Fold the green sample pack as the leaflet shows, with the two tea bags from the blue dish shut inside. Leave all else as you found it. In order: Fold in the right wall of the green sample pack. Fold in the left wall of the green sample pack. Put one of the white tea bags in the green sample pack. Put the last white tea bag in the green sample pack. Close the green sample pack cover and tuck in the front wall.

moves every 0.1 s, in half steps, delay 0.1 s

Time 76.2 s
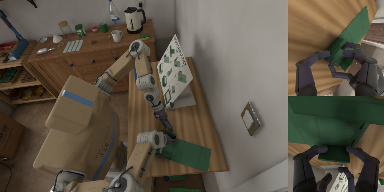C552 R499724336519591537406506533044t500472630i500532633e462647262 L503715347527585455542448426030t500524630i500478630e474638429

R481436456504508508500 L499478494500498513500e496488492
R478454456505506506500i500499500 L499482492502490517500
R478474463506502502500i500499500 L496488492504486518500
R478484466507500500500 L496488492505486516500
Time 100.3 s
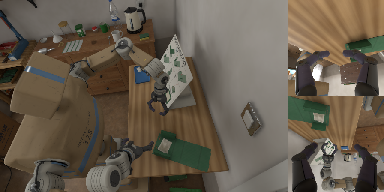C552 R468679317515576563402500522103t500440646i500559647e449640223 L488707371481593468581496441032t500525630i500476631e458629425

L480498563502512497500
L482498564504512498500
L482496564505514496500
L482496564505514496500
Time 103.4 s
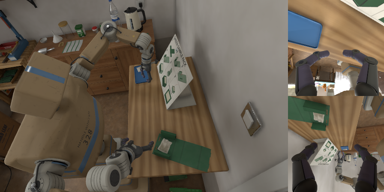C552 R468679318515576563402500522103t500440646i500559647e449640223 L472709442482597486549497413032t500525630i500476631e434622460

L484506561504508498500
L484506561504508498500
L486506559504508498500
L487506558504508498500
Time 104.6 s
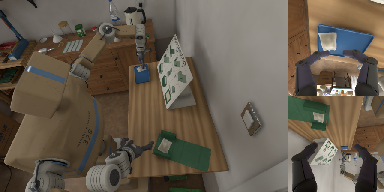C552 R468679318515576563402500522103t500440646i500559647e449640223 L464716487486599494530499405032t500525630i500476631e427629468

L495500514
hold
hold
hold
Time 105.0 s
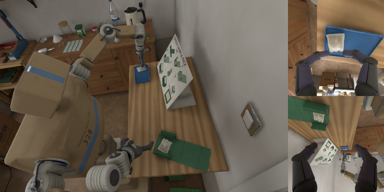C552 R468679318515576563402500522103t500440646i500559647e449640223 L463717491487599496529500404032t500525630i500476631e427631468

hold
L498496496
L498496493
hold
hold
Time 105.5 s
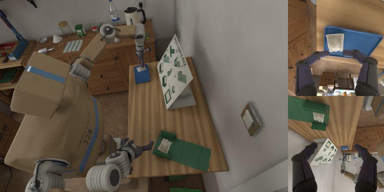C552 R468679318515576563402500522103t500440646i500559647e449640223 L463717490487599496529500404032t500525630i500476631e427630468

hold
L498520496
L498542496
L498546496500498500500
L500536497
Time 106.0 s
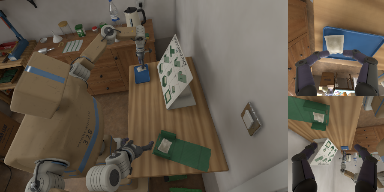C552 R468679318515576563402500522103t500440646i500559647e449640223 L463722490486599496529500404032t500525630i500476631e427633469

L498528499
L497518498
L497508498
hold
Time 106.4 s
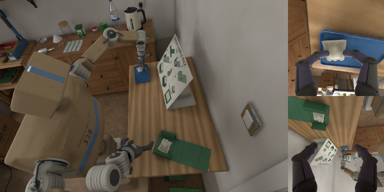C552 R468679318515576563402500522103t500440646i500559647e449640223 L463729490486599496530500404032t500525630i500476631e428637469

hold
hold
Lt500495500i500505500
hold
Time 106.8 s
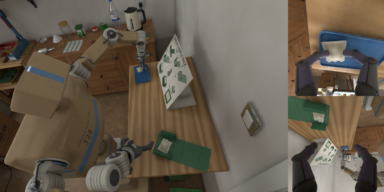C552 R468679318515576563402500522103t500440646i500559647e449640223 L463730490487599496529500404032t500525630i500476631e428637469

Li500505500
Lt500497500i500505500
Li500505500
Lt500503500i500505500
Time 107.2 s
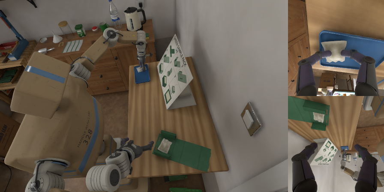C552 R468679318515576563402500522103t500440646i500559647e449640223 L463730490487599496529500404021t500519630i500482631e428637469

Li500505500
Li500505500
Li500505500
Li500505500
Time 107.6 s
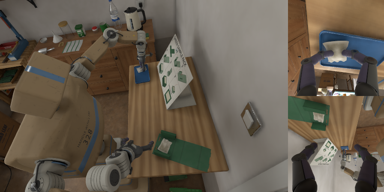C552 R468679318515576563402500522103t500440646i500559647e449640223 L463730490487599496529500404019t500523630i500488631e428637469

Li500505500
Li500505500
Li500505499
Li500506499
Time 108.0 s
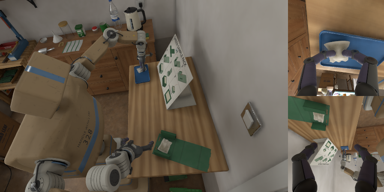C552 R468679318515576563402500522103t500440646i500559647e449640223 L463730490487599496529500404014t500523630i500493631e428637469

hold
Li500505500
Lt500494500i500502499
Lt500492499i500504497
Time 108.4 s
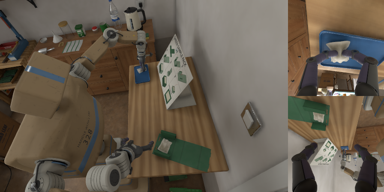C552 R468679318515576563402500522103t500440646i500559647e449640223 L463730490487599496529500404009t500523630i500498631e428637469

Lt500490497i500507495
Lt500492498i500507496
L497488498t500494498
L497470498i500507496
